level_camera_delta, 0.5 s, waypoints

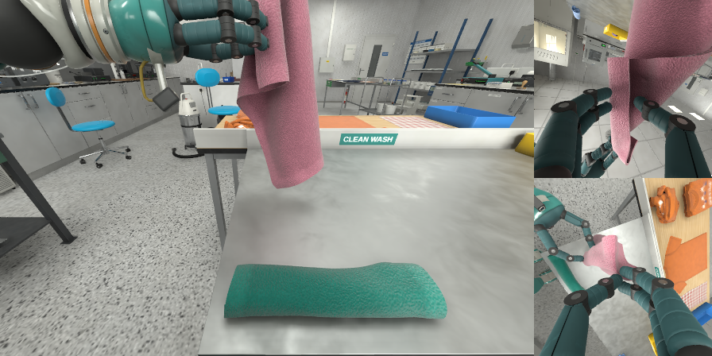R 28 -191 348, 0 94 33, 28 -32 90, 0, tips 0 -9 145, 12 4 147, -12 -1 145. L -22 -34 306, 93 1 37, -36 25 90, 30, tips 0 24 146, 12 -23 146, -12 -23 147. Base. Head 0 30. Camera 1063, 0 50 87, 100 0 0

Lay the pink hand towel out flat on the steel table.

R500500500t500507497i500492497m500498499 L533500496500500500499i500501500m500500500 B500500500
